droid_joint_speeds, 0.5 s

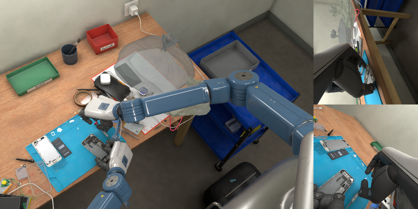R joints 59 21 -84 92 25 -54 55, 761 106 58, 12 7 -99, 87 47 14, 8, tips 24 45 155, 25 88 156, 9 62 106, -14 57 94, -30 55 85. L joints 30 49 -72 118 -7 -42 1, 639 126 19, 73 19 -66, -26 96 0, 38, tips 20 -24 176, 21 -105 178, 9 -62 94, -14 -59 84, -30 -58 76. Torso joints 418. Camera 178 408 1323, 35 -40 -85, -59 -79 13

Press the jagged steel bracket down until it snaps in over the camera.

[0.00, 0.00, 0.00, 0.00, 0.00, 0.00, 0.00, 0.73, 0.142, 0.137, -0.052, 0.008, 0.207, -0.013, -0.010, 0.233, 0.133, -0.017, 0.133, 0.154, -0.023, 0.062, 0.113, 0.00, 0.00, 0.00, 0.00, 0.00, 0.00, 0.00, 0.83, 0.000, 0.000, 0.000, 0.000, 0.000, 0.000, 0.000, 0.000, 0.000, 0.000, 0.000, 0.000, 0.000, 0.000, 0.000, 0.000]
